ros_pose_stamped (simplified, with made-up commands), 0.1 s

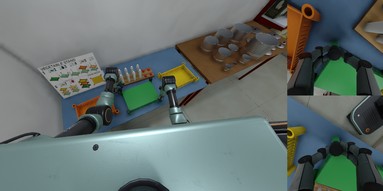R 456 -204 87, 0 0 -100, -78 63 0, 22, tips 0 -19 145, 12 20 146, -12 20 146. L 567 156 87, 0 0 -100, 72 -69 0, 22, tips 0 20 145, 12 -20 146, -12 -19 146. Base. Camera 117 -7 827, 45 -5 -89, -11 -99 0
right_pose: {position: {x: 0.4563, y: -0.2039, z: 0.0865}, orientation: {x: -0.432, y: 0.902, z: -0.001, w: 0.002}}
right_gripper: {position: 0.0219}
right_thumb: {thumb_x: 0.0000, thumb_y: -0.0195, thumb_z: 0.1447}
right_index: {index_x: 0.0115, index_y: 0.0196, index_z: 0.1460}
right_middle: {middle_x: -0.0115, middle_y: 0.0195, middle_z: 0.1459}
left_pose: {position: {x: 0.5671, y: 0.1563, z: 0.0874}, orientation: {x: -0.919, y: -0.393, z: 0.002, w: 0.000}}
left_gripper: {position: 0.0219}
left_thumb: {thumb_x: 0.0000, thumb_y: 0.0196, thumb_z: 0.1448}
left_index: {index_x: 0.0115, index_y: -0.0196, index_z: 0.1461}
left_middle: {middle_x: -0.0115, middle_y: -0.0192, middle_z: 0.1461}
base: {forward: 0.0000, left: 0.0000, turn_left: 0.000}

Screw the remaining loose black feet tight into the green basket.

right_pose: {position: {x: 0.4557, y: -0.2043, z: 0.0865}, orientation: {x: -0.212, y: 0.977, z: -0.001, w: 0.001}}
right_gripper: {position: 0.0072}
right_thumb: {thumb_x: 0.0000, thumb_y: -0.0001, thumb_z: 0.1369}
right_index: {index_x: 0.0115, index_y: 0.0043, index_z: 0.1411}
right_middle: {middle_x: -0.0115, middle_y: 0.0043, middle_z: 0.1410}
left_pose: {position: {x: 0.5663, y: 0.1559, z: 0.0874}, orientation: {x: -0.985, y: -0.172, z: -0.002, w: -0.001}}
left_gripper: {position: 0.0073}
left_thumb: {thumb_x: 0.0000, thumb_y: -0.0003, thumb_z: 0.1360}
left_index: {index_x: 0.0115, index_y: -0.0039, index_z: 0.1402}
left_middle: {middle_x: -0.0115, middle_y: -0.0033, middle_z: 0.1403}
